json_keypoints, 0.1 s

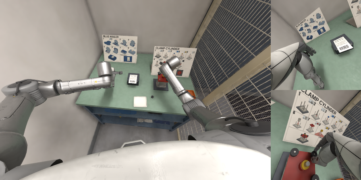R 707 -416 138, 0 2 -100, 78 -63 -1, 9, tips 16 32 134, 18 68 135, 7 47 71, -11 45 62. L 643 81 208, 0 0 -100, -100 0 0, 104, tips 9 10 133, 25 -112 135, 6 -113 135, -11 -113 131. Base. Camera 129 -12 756, 57 -9 -82, -16 -99 0
{"right": {"points": [706.8, -418.2, 258.3, 695.9, -406.5, 138.4, 718.6, -424.8, 138.1], "thumb": [15.5, 32.3, 134.3], "index": [17.7, 68.1, 135.2], "middle": [6.9, 47.2, 70.9], "ring": [-10.6, 44.7, 62.2]}, "left": {"points": [643.3, 81.0, 328.4, 581.1, 81.2, 208.5, 704.8, 81.3, 208.2], "thumb": [8.8, 9.9, 133.1], "index": [24.9, -112.5, 134.8], "middle": [6.5, -112.5, 135.3], "ring": [-11.4, -113.2, 131.3]}, "base": [0.0, 0.0, 0.000]}

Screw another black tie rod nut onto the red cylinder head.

{"right": {"points": [707.4, -414.5, 260.1, 703.3, -405.4, 140.1, 712.4, -423.2, 140.1], "thumb": [16.0, 37.8, 133.3], "index": [17.7, 64.1, 134.2], "middle": [6.9, 47.2, 71.4], "ring": [-10.6, 44.2, 62.7]}, "left": {"points": [643.3, 81.8, 328.3, 581.1, 81.7, 208.5, 704.8, 81.8, 208.2]}, "base": [0.0, 0.1, 0.000]}
